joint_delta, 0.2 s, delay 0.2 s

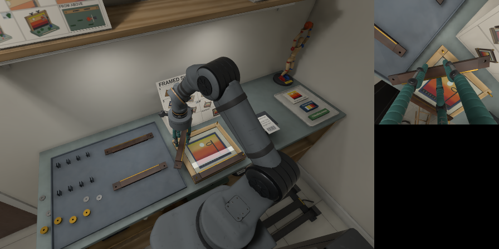R joints 77 -91 46 97 -11 43 97, 482 -58 85, 0 0 -100, 100 -8 0, 48. Torso joints 755. Base. Head -26 50. Camera 9 136 824, 58 -28 -77, -43 -90 0

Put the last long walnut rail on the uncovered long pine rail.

R524593526425478556759490 T496 B500500500 E500500
